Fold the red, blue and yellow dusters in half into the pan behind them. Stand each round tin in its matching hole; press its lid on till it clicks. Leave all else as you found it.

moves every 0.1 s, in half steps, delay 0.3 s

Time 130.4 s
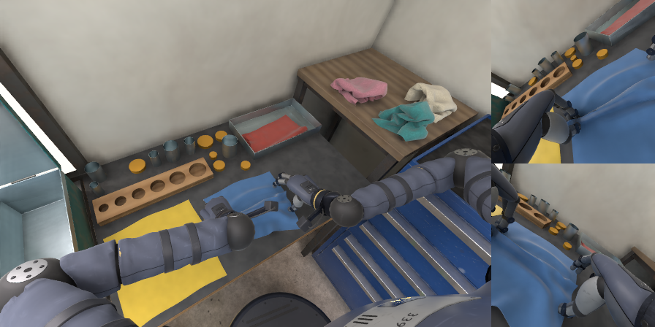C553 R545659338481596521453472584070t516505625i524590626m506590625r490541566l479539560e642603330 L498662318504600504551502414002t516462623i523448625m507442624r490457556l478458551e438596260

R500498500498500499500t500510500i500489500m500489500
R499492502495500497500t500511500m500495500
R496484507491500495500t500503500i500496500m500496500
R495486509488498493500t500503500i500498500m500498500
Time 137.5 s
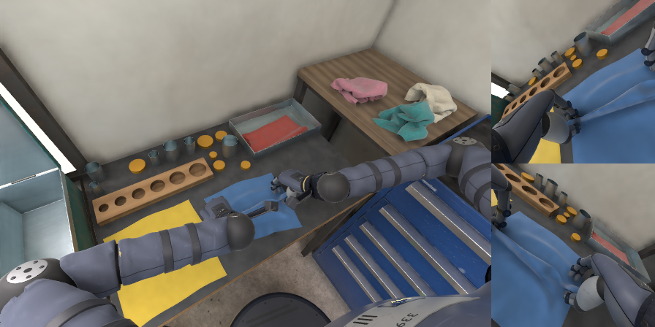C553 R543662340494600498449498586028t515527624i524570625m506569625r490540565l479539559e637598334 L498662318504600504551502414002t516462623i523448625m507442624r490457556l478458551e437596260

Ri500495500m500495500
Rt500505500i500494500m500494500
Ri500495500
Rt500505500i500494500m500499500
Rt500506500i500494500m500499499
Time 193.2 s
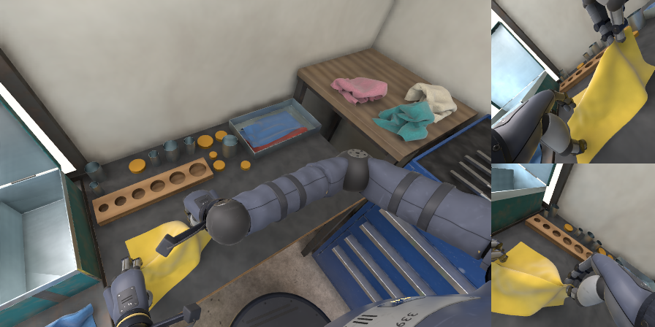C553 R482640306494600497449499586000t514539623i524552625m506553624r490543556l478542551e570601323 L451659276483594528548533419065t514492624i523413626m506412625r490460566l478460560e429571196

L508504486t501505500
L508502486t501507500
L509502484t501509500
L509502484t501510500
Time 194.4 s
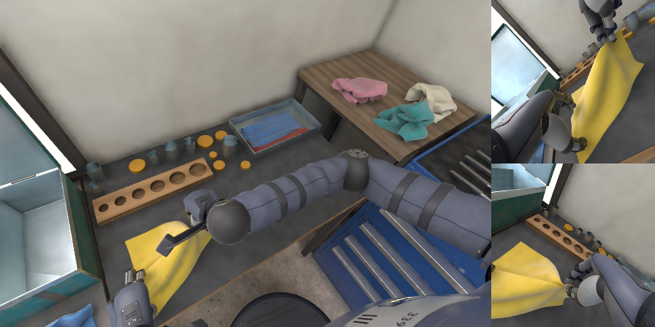C553 R482640306494600497449499586000t514539623i524552625m506553624r490543556l478542551e570601323 L455659269483594529548533419063t516491625i523413626m506412625r490460566l478460560e430569194

Lt499513499
hold
Lt499504500i500502500m500504500
L500502496498500499500t500494500i500508500m500505500
L499496497496500498500t500493500i500504500m500505500
L496484503495500497500t500498500i500504500m500505500
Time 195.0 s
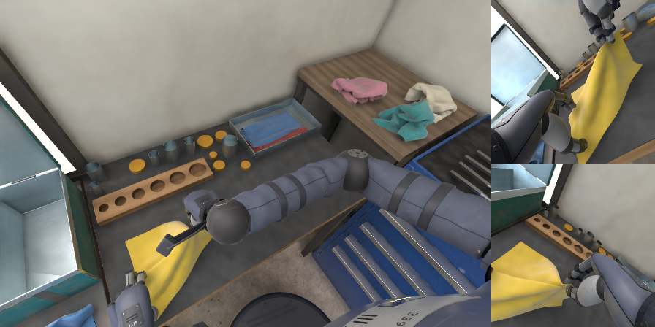C553 R482640306494600497449499586000t514539623i524552625m506553624r490543556l478542551e570601323 L456659269483594528548533419064t515492625i523413626m506413625r490460566l478460560e430569194

L495476509492500493500t500497500i500503500m500505500
L494478515490500490500t500496499m500503499r500500499l501500499e512482474
L491484520489500487500t501482497i500509498m500508498r500500497l501500498
L487490527488502484500t500498500i500502500m500502500r500500499l500501500
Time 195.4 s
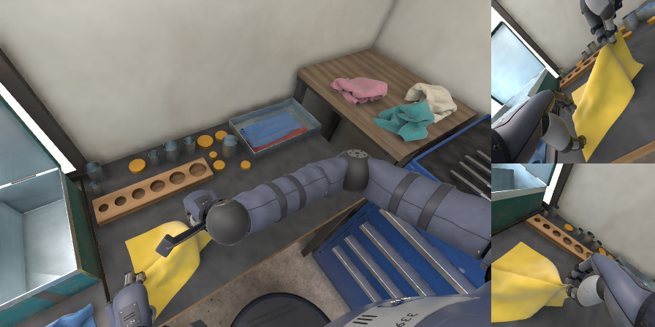C553 R482640306494600497449499586000t514539623i524552625m506553624r490543556l478542551e570601323 L455656269486596524549528418053t515487625i523420626m506420625r490460566l478460560e431566191

L484494533488502484500t499503500i500499500m500499501r500500501
L482494536489500483500l500500501
L485498535489500483500
L489506528490502485500
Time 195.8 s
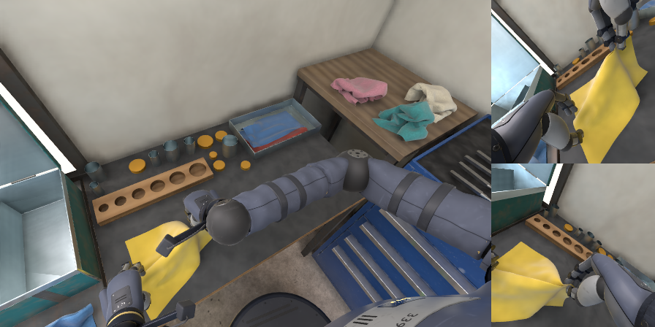C553 R482640306494600497449499586000t514539623i524552625m506553624r490543556l478542551e570601323 L453654274497599516551515415042t515481624i523424625m506424625r490460565l478461559e432565189

L493514521492502489500
L498522512495500493500
L499530506497500496500
L499530502
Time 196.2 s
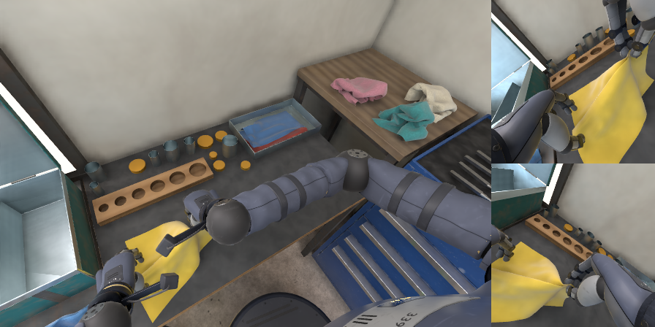C553 R482640306494600497449499586000t514539623i524552625m506553624r490543556l478542551e570601323 L451655280508599508551503414047t515484624i523422625m506422625r490460566l479461560e431566192

L500526500
L500518500500500500500
L500512500
hold
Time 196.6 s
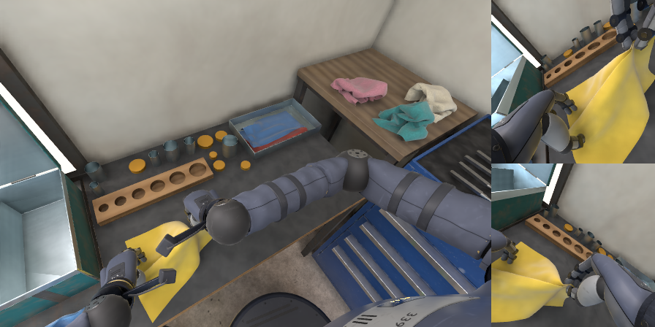C553 R482640306494600497449499586000t514539623i524552625m506553624r490543556l478542551e570601323 L450661281510599507551501414047t515484624i523422625m506422625r490460566l479461560e429569195

hold
Lt501501501m501499501
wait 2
Lt500496500i500504500m500503501
L504508497t500490500i500511500m500510501
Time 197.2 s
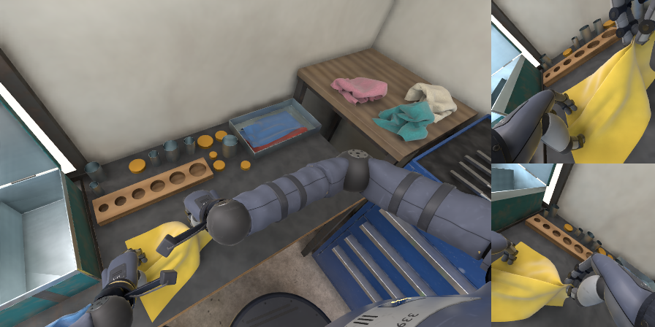C553 R482640306494600497449499586000t514539623i524552625m506553624r490543556l478542551e570601323 L450662281509599507551502414047t515484624i523422625m506422624r490460566l479461560e429570196

Lt500491499i500504500m500503500r500500499l500500499
L505508496t501481497i500506499m500509498r500500497l500500497
Lt502476493i499510497m499514496l501500497
Lr500500497
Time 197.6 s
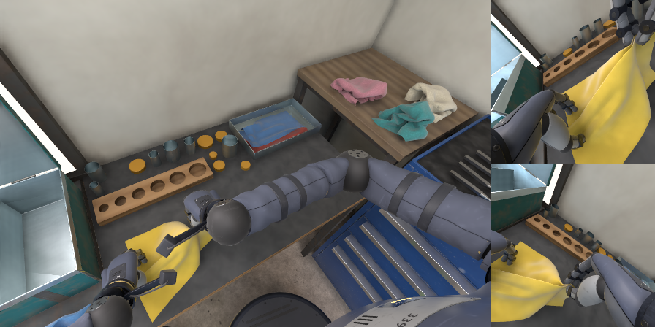C553 R482640306494600497449499586000t514539623i524552625m506553624r490543556l478542551e570601323 L450662281509599508551502414037t515479625i523430626m507424626r490460566l479461560e429570196

L503504495t501487496i499508498m499511498r500500497l501499498
Li500505499m500507499l500500498
Lt499499500i500502500r500500497l500500498
Lt499502502i500501501m500504500r500500497l500500498
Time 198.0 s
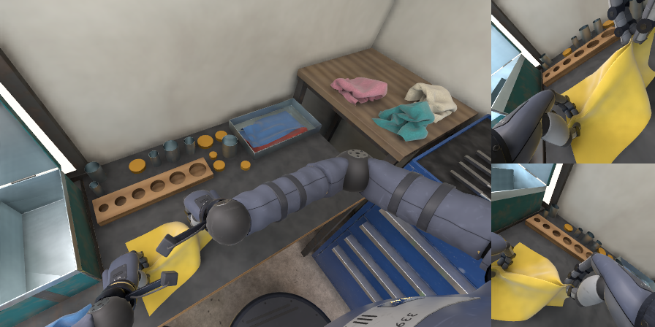C553 R482640306494600497449499586000t514539623i524552625m506553624r490543556l478542551e570601323 L451663281510599507551501414008t517459619i523438623m506434623r490460563l479461557e429570196

Lt499506503l500499498
Lt499507503i501498501m500499502r500499497l500499498
Lt499506502i501499501
Lt499505502i501499501r499498500
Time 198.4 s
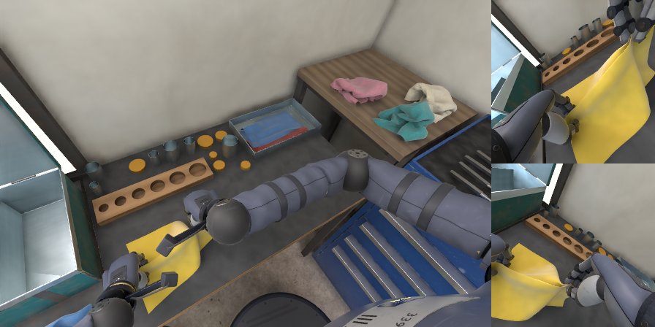C553 R482640306494600497449499586000t514539623i524552625m506553624r490543556l478542551e570601323 L451663280510599507551501414003t516458620i523440623m506439622r490460559l479460554e429570196

Lt500504502i500499501m500498502l500500501
Lr500500503l500500502
Lt500503501m500499501r500501503l500501503
Lm500499501r500501503l501501503
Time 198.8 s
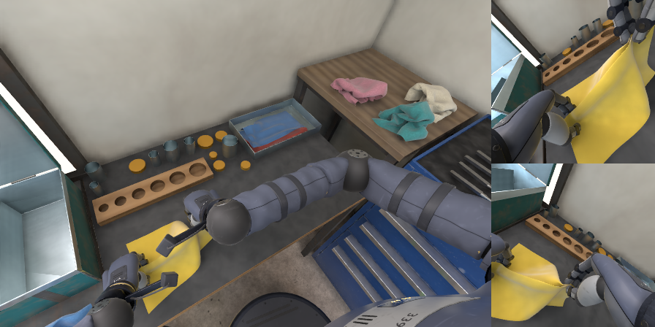C553 R482640306494600497449499586000t514539623i524552625m506553624r490543556l478542551e570601323 L451662280510599507551501414010t515464623i524439625m506439623r490458558l479459552e429570196

Lt500501500i500501500m500500501r500501503
Lt500495499i500504499m500502500r500500501
Lt501488496i499508498m500506499r500499498l500499499
Lt502485495i499508498m500507498r500500497l500500498
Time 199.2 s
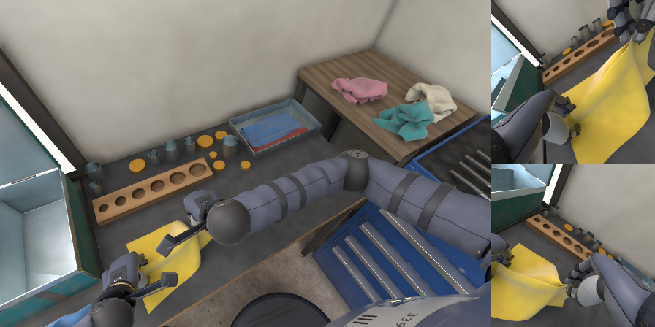C553 R482640306494600497449499586000t514539623i524552625m506553624r490543556l478542551e570601323 L451662280510599507551501414011t515464623i523438625m506439624r490459561l479460556e429570196

Lt501488496i499506498m500507498r500500497l500499498
Li499506498m500507498r500499497l500499498
L501502498r500499497l500499498
Lt501490496i499507498m499507498l500499498
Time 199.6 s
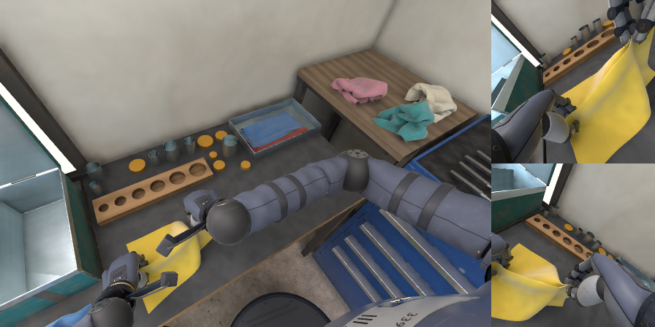C553 R482640306494600497449499586000t514539623i524552625m506553624r490543556l478542551e570601323 L451662281509599507551501414000t516457621i523443624m506441623r490459560l479460555e429570196

Lr500499498l500499498
L503502499m499507498
hold
L501502498t501489496i499508497m500507497
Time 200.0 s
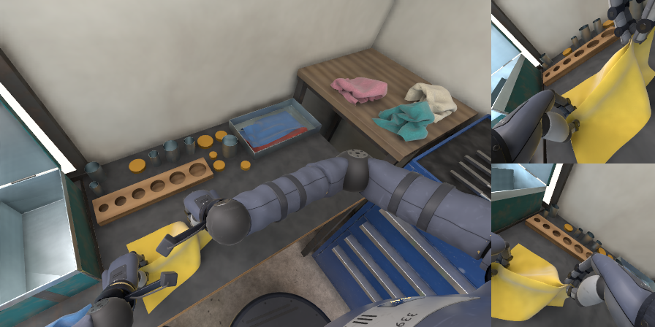C553 R482640306494600497449499586000t514539623i524552625m506553624r490543556l478542551e570601323 L451662281510599507551501414000t516456621i523443625m506442624r490458557l478458551e429570196

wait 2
R502498501499500502500 L501498498
R504496502 L500492500
R506494506499500502500 L500482504
R508492507499500502500 L500474504501500498500
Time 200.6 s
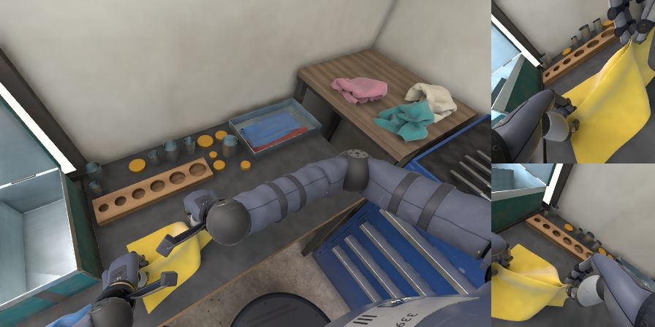C553 R482640306493600497449499586000t515539623i524552625m506553624r490543556l478542551e570601323 L451662280510599507551501414000t516456622i523443625m506444623r490457556l478458551e429569195

R510492508500500504500e512490511 L500470504m500506497
R512490507e514482517 L501466507503500499500
R514490508499500502500e514482517 L501466507
R513490509e512482516 L501468507
